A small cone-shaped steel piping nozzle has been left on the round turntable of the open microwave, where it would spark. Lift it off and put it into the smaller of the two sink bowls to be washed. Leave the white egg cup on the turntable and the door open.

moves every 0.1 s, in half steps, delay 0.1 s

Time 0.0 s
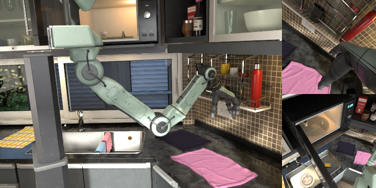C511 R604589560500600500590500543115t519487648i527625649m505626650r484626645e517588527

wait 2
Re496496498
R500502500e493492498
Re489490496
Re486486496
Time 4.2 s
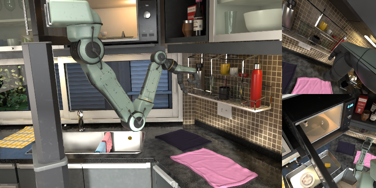C511 R564553580534594509593465514030t520522649i520590650m508553589r487549580e485585542

R425428536509512486500t499500500i499500500r500499500
R427428535511512488500t500506500i501495500r500500499
R430428535511510488500t501520497i503481497m500500497r500501497
R431426533512510490500t500501500i500501500m500500501r500501500
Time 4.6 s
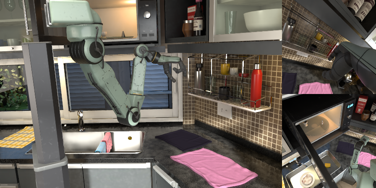C511 R548537588545588513589454502025t519525648i520585650m508553589r487548579e478581555

R431424533512508490500m500500501
R431422531512506490500r500500502
R430422529513506491500
R431424528513504494500
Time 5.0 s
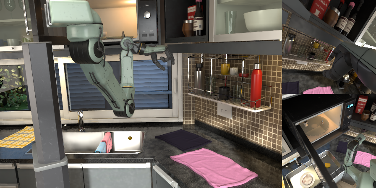C511 R533520595553583519585447493027t519524649i520588650m508553589r487549579e470573572

R430424526515502495500
R429426525516500497500
R425428523516500497500
R422430523517496498500
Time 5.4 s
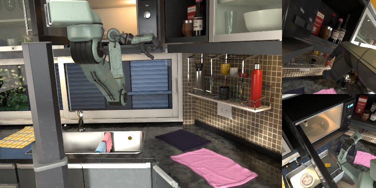C511 R518504601556578528583446485028t519524649i520589650m508553589r487549580e458561587

R421432521518494500500
R421434521520492501500
R420436524520488501500
R420440527523484502500
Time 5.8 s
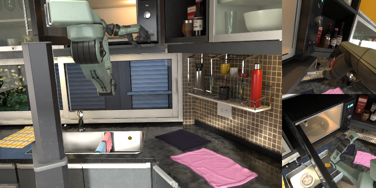C511 R500489606554573542584448481028t519524649i520589650m508553589r487549580e441548597

R421446531525482505500
R423452540527480506500
R430458550528480508500
R436466561526478509500
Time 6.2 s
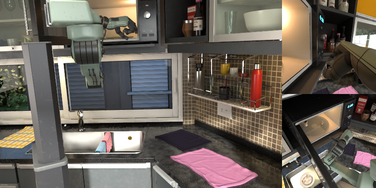C511 R484478613546566559587453484028t519524649i520589650m508553589r487549580e429541599

R444474570526476509500
R455480576525474510500
R468484579525474513500
R480488581522474516500
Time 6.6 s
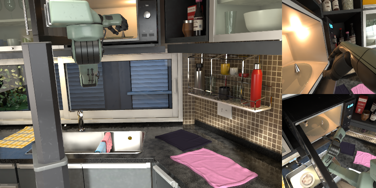C511 R470471631528554580593464492028t519524649i520589650m508553589r487549580e424539599

R493490580520472517500
R505492575517472517500
R512494569514474517500
R516496558512478516500
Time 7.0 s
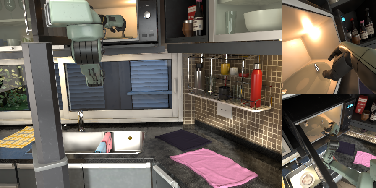C511 R467468647508545589597474504028t519524649i520589650m508553589r487549580e433540600

R518496548510482515500
R517496538508484512500
R515496529505486509500
R510498518502492506500
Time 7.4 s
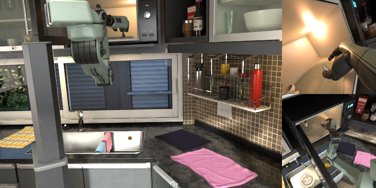C511 R469467660489539592597485518028t519524649i520589650m508553589r487549580e448539601

hold
hold
hold
R503510513490496498500t500501500
